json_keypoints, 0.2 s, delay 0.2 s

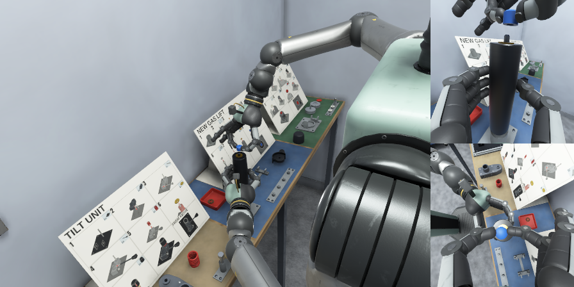R 510 -178 291, 9 56 -82, 99 -16 0, 16, tips 0 -19 129, 23 91 138, 0 15 131, -23 92 138. L 506 -175 196, 51 -86 0, -86 -51 0, 42, tips 0 31 144, 23 -28 146, 0 -29 146, -23 -28 146. Base. Camera 71 464 828, 53 -65 -54, -81 -57 -12
{"right": {"points": [499.0, -245.3, 389.6, 492.1, -175.0, 290.9, 527.7, -180.6, 291.0], "thumb": [0.0, -19.0, 128.7], "index": [23.0, 91.4, 137.7], "middle": [0.0, 14.7, 130.5], "ring": [-23.0, 91.8, 137.8]}, "left": {"points": [444.8, -71.5, 195.8, 479.6, -190.6, 196.1, 533.2, -158.5, 196.2], "thumb": [0.0, 31.4, 144.4], "index": [23.0, -28.4, 145.9], "middle": [0.0, -28.7, 146.4], "ring": [-23.0, -28.4, 145.8]}, "base": [0.0, 0.0, 0.000]}

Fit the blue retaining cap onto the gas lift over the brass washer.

{"right": {"points": [499.2, -243.2, 383.0, 499.7, -173.4, 284.8, 521.0, -176.8, 284.9], "thumb": [0.0, -17.0, 128.0], "index": [23.0, 91.4, 137.2], "middle": [0.0, 11.2, 128.9], "ring": [-23.0, 92.0, 137.7]}, "left": {"points": [445.3, -71.3, 195.6, 486.4, -186.6, 195.8, 527.2, -162.2, 196.1], "thumb": [0.0, -9.5, 125.4], "index": [23.0, -3.4, 137.8], "middle": [0.0, -5.3, 139.4], "ring": [-23.0, -3.1, 137.1]}, "base": [0.0, -0.1, 0.000]}
